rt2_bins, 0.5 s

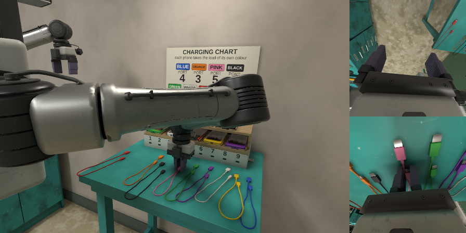R 521 -197 14, 0 0 -100, 16 -99 0, 13. L 400 366 358, 0 1 -100, 16 -99 -1, 94. Base. Camera -54 -552 383, 80 54 -24, 56 -82 3

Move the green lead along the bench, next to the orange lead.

0 128 128 130 128 128 128 191 128 128 128 128 128 128 0 128 128 128
